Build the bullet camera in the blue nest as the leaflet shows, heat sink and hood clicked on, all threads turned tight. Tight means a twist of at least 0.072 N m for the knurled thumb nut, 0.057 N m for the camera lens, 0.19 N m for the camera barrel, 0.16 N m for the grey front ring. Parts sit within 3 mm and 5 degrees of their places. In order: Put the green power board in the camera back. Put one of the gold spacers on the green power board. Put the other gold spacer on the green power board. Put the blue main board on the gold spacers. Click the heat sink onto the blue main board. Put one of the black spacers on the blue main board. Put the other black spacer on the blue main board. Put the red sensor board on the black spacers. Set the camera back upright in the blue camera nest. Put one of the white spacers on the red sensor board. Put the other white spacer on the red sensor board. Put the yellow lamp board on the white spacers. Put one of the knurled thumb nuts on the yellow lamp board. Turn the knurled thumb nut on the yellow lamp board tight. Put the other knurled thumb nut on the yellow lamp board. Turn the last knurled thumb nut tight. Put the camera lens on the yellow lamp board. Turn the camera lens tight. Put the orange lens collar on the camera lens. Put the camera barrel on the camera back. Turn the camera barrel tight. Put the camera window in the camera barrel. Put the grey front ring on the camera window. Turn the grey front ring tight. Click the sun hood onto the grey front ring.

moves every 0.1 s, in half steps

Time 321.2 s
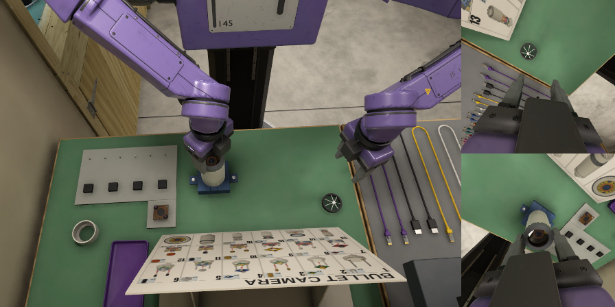C562 R486669333499600500432499427058e427565365 L564670328500600500460500592056e630608379

R500502498498652500500
R500502498498652500500e572452532
R500500498498652500500
R500500498498652500500
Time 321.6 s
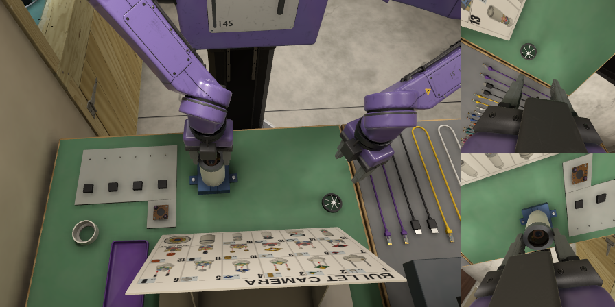C562 R486669333500600500401500514058e438557370 L564670328500600500460500592056e630608379

R500500498498652500500e580466536
R500500498498650502500
R500500498498650502500e578478534
R500500498498650500500
